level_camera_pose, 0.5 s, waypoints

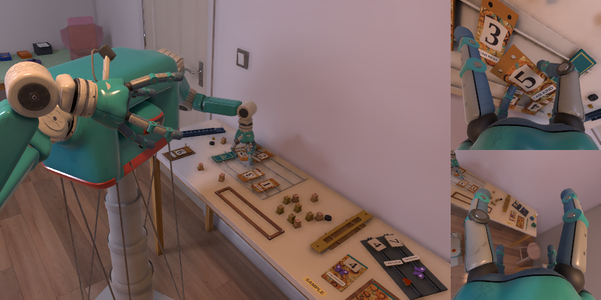R -101 277 609, 82 34 46, 44 15 -89, 126, tips 0 -73 123, 72 0 123, 0 72 123, -72 0 123. L 120 822 1394, 0 100 0, -95 0 -33, 51, tips 0 32 123, 91 0 113, 0 -32 123, -91 0 113. Base. Camera 898, 2 50 87, 100 -5 0
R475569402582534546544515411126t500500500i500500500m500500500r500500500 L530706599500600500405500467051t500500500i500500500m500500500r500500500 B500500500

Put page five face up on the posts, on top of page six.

L500706608500600500450500413037t500497499i503500497m500503499
